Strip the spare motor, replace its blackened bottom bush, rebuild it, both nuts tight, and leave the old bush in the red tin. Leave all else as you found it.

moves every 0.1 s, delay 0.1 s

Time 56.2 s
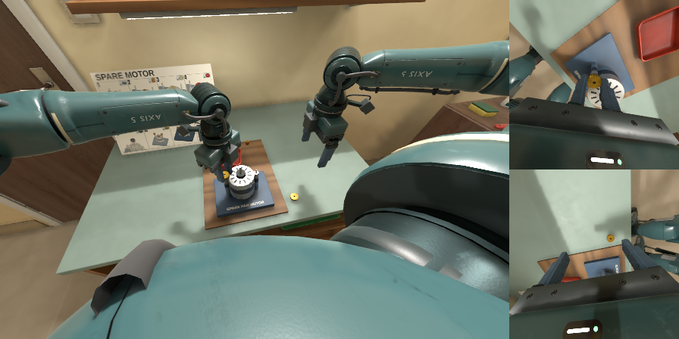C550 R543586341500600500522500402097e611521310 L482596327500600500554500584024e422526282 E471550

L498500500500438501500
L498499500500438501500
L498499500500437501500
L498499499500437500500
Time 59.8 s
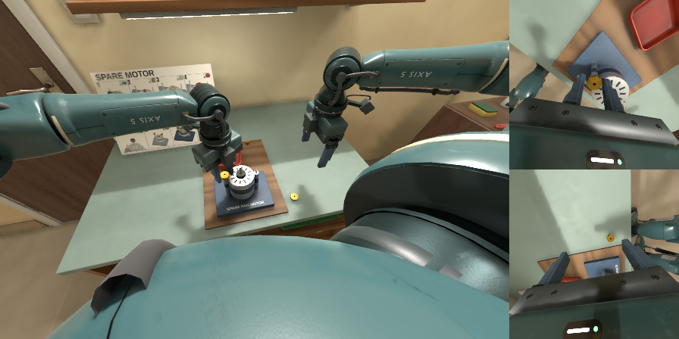C550 R543586341500600500522500402097e611521310 L481596327500600500579500561032e422527282 E471550

L500501500499562501500
L500501500500562500500
L500501499500554500485
L500500500500512500500
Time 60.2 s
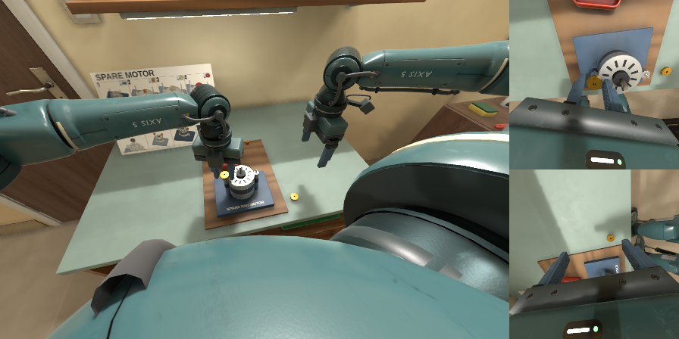C550 R543586341500600500522500402097e611521310 L481597327500600500597500477032e422530282 E471550

L500499500500467500500e503494501
L500499501500443500500
L499499501500437500500
L499499501501436500500
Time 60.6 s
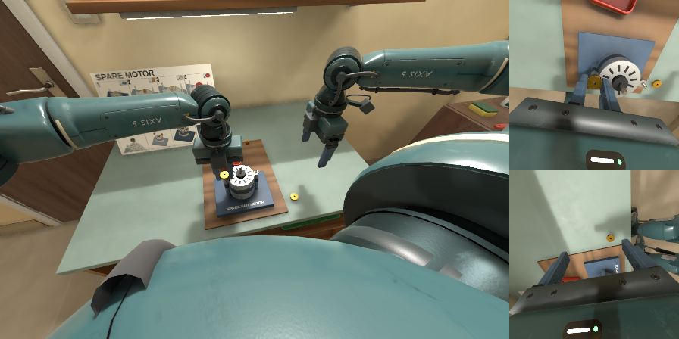C550 R543586341500600500522500402097e611521310 L482597326500600500600500509024e422529282 E471550

L499499501501436501490
L498499501500437501500
L498499501500437500500
L498499500500437500500e501490499
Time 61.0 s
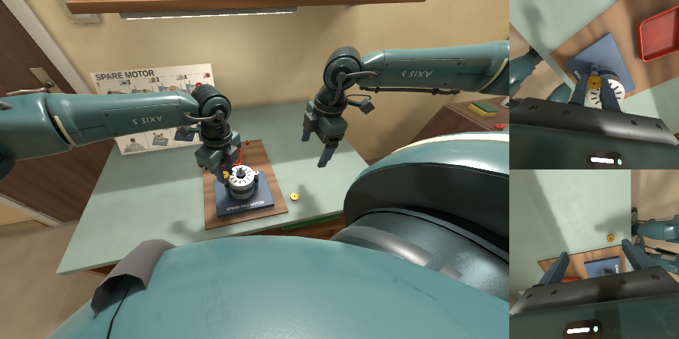C550 R543586341500600500522500402097e611521310 L482597327500600499545500589024e422527282 E471550

L498499500500436501500
L498499500500437501500
L498499500500437501500
L498499499500437501500
